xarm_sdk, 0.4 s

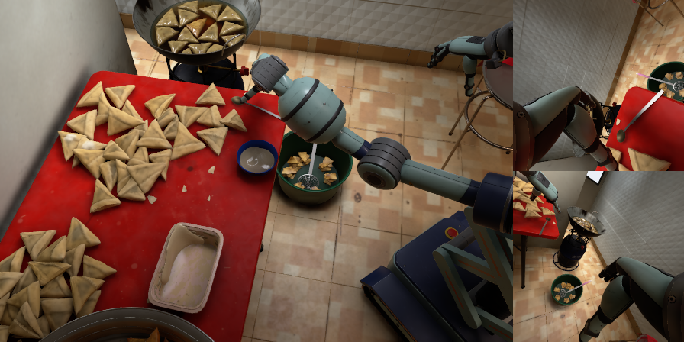R 449 68 180, 0 0 -100, 100 0 0, 96, tips 15 -12 123, 21 106 124, 4 106 125, -13 107 122. L 754 437 106, 48 27 -84, -49 87 0, 71, tips 15 12 123, 15 -106 124, 7 -43 75, -10 -41 66. Camera 41 903 988, 46 -30 -83, -56 -83 0
right.set_servo_cartesian([448.6, 68.5, 179.6, -180.0, 0.0, 90.1])
right.set_gripper_position(850)
right.move_thumb(15.0, -12.1, 123.0)
right.move_index(21.1, 105.7, 124.2)
right.move_middle(4.0, 106.3, 125.3)
right.move_ring(-12.5, 106.7, 121.6)
left.set_servo_cartesian([753.8, 436.6, 106.4, 179.9, 33.0, -151.0])
left.set_gripper_position(632)
left.move_thumb(15.0, 11.9, 123.1)
left.move_index(15.1, -105.7, 123.7)
left.move_middle(6.6, -43.3, 74.8)
left.move_ring(-9.6, -40.6, 66.5)

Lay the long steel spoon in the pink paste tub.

right.set_servo_cartesian([448.6, 68.4, 179.7, -179.9, 0.0, 90.1])
right.move_thumb(14.9, -12.0, 123.1)
left.set_servo_cartesian([755.2, 436.2, 94.9, 180.0, 33.0, -150.9])
left.set_gripper_position(530)
left.move_thumb(15.1, 3.0, 124.3)
left.move_index(15.1, -96.4, 125.0)
left.move_middle(6.5, -43.8, 75.2)
left.move_ring(-9.5, -40.6, 66.4)
